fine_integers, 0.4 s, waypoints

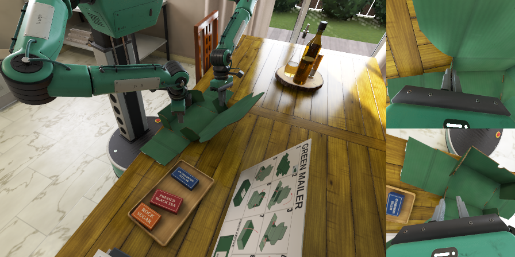R 503 -142 129, -5 15 -99, -61 78 15, 29. L 545 103 73, 27 -15 -95, -11 -99 12, 2. Base. Camera 932 -603 688, -44 55 -70, 77 63 1
50323,-14175,12945,-10128,29614,2515,2858,54548,10273,7341,29709,-1307,4221,205,0,0,0

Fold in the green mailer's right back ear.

46342,-15704,13368,-18656,25267,903,2358,51054,10214,6803,28124,-1878,11786,16,12,35,-1
